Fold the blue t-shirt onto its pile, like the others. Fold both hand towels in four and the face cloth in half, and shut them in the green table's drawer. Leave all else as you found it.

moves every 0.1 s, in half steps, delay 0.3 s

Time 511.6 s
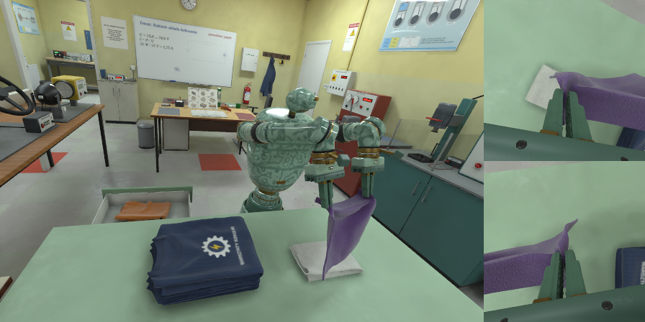C524 R576586381521592466411504454005e529557458 L620585405515593466411497454006e626555491

R507500576508506501500 L516498560508508503500
R506500574508506501500 L516498560508506503500
R506500574508506503500 L514498561508506503500
R503500576508506503500 L510500563508508503500
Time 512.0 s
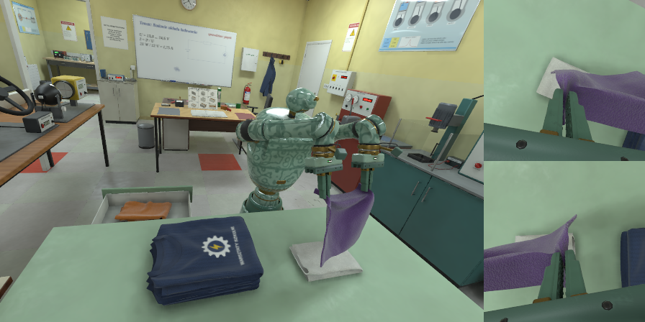C524 R578586395518593468409503458005e518556458 L624585416512594469409497458006e648548495

R503500576508508503500 L508500562508508503500
R502500573508508503500 L508500562508508503500
R500500573510506504500 L506498562510506504500
R500500573510506504500 L503498563510506504500
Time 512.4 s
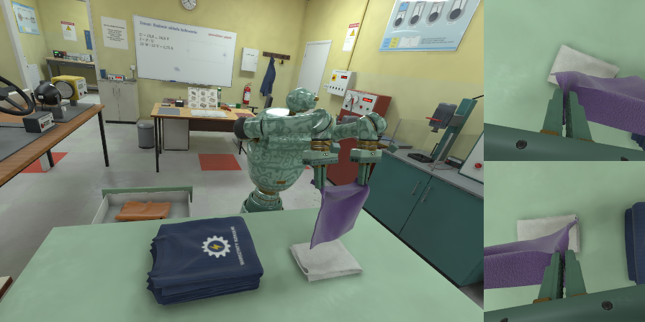C524 R580586410515595472407504463005e511555458 L627585428508596472407497463006e662546501

R498500573508506503500 L501500563508508503500
R498500573508506501500 L501500565508508503500
R497500575508506501500 L499500567508508503500
R496500572510506504500 L497500566508506503500
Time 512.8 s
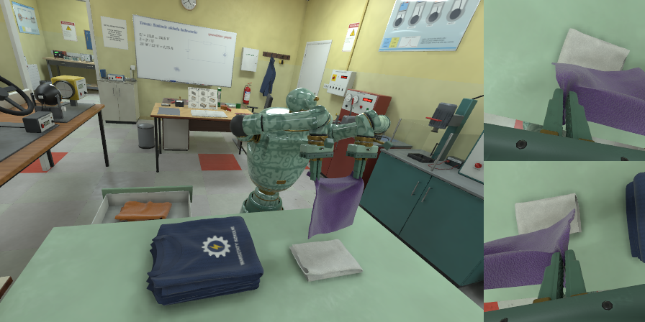C524 R580586425512596476406503467005e508554459 L628586441505597477406497467006e671544507

R496500572510506504500 L497500566510506502500
R493502574511504504500 L494500568512504502500
R489502575511500504500 L490500571511502504500
R485502577513500504500e496508497 L483502574513500504500
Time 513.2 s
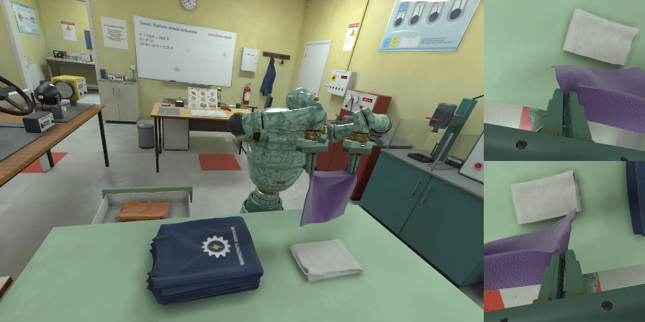C524 R579587440509598480404503472005e505553460 L628586454502598481404496472006e678544512

R481504578513500504500 L481504576513500504500
R477506575513500504500 L477506577514500502500
R475508573513498504500 L475506577514500502500
R473508573513498504500 L473506576513500504500
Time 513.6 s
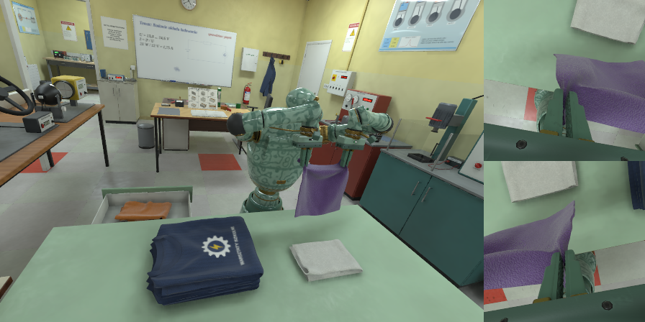C524 R577587456507599488404503473005e504553460 L625587469499599490404496473006e683544517

R473508573513500504500 L473508575513500504500
R476510571513500504500 L475510573513500504500
R476512567514500502500 L476512571513502504500
R479516565514500502500 L478516567513502504500
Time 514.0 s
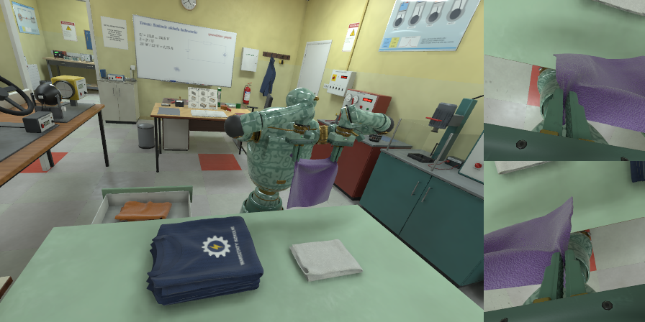C524 R571589471504600496404503472005e502555460 L620588484497600498404496473006e685545518

R481522564511500504500 L481522566512500502500
R484536558511500504500 L482536558512500502500
R488548547511500504500 L486548548510500504500
R491556527 L491558529
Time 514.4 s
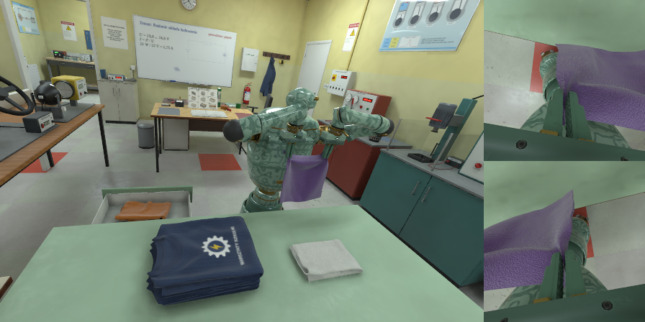C524 R567592485502600505404503473005e501559458 L616592499494600507404496473006e686548518

R498560510 L496560511
R500564502 L500564502
R500566500 L500566500
R500558500 L500558500
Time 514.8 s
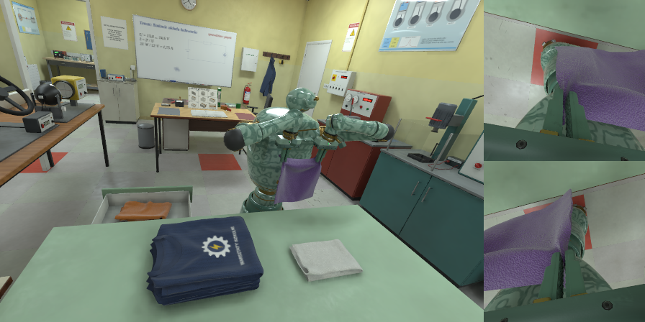C524 R564603493500599510404503473005e503568456 L613602507493599512404496472006e688554515

R500544500 L500544502
R500524502 L500524502
hold
L500498500500500500500
